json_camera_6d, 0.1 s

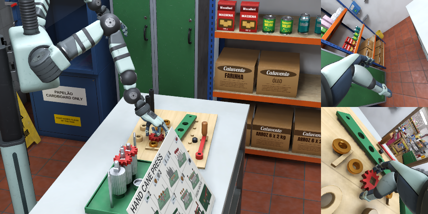R -16 117 1895, 2 88 47, 93 15 -33, 69, tips 12 -2 104, 20 80 105, 5 80 105, -8 34 55. L -226 -365 2341, 2 88 47, -93 19 -31, 81, tips 13 10 103, 18 -89 104, 3 -89 105, -11 -90 102. Base. Camera 1013, -3 -88 -47
{"right": {"position": [-0.016, 0.117, 1.895], "rotation": [0.360, -0.442, 0.822, 0.933, 0.151, -0.327], "gripper": 0.069, "thumb": [0.012, -0.002, 0.104], "index": [0.020, 0.080, 0.105], "middle": [0.005, 0.080, 0.105], "ring": [-0.008, 0.034, 0.055]}, "left": {"position": [-0.226, -0.365, 2.341], "rotation": [0.360, 0.428, -0.829, -0.933, 0.188, -0.308], "gripper": 0.081, "thumb": [0.013, 0.010, 0.103], "index": [0.018, -0.089, 0.104], "middle": [0.003, -0.089, 0.105], "ring": [-0.011, -0.090, 0.102]}, "base": [0.000, 0.000, 0.000]}

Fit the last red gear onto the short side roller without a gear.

{"right": {"position": [-0.016, 0.118, 1.895], "rotation": [0.360, -0.442, 0.822, 0.933, 0.150, -0.328], "gripper": 0.064, "thumb": [0.013, 0.003, 0.104], "index": [0.020, 0.075, 0.105], "middle": [0.005, 0.076, 0.105], "ring": [-0.008, 0.034, 0.055]}, "left": {"position": [-0.226, -0.365, 2.341], "rotation": [0.360, 0.427, -0.830, -0.933, 0.188, -0.308], "gripper": 0.081, "thumb": [0.013, 0.010, 0.103], "index": [0.018, -0.089, 0.104], "middle": [0.003, -0.089, 0.105], "ring": [-0.011, -0.090, 0.102]}, "base": [0.000, 0.000, 0.000]}
